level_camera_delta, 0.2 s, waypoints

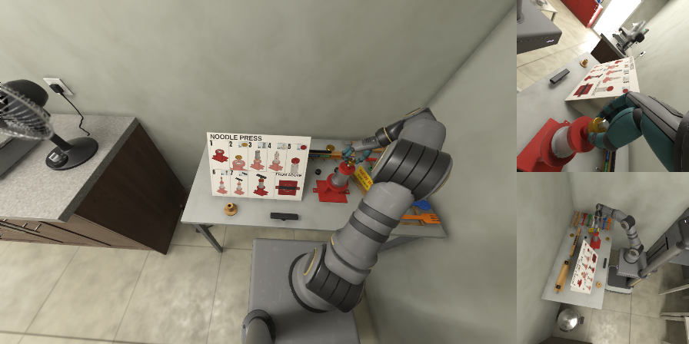R 353 502 416, 0 100 0, -97 0 23, 21, tips 13 21 104, 17 55 105, 3 55 105. Base. Head 3 54. Camera 737, 0 81 59, 100 0 0

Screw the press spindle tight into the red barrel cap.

R499500501500566500485t502516496i499491497m500494498 E499500
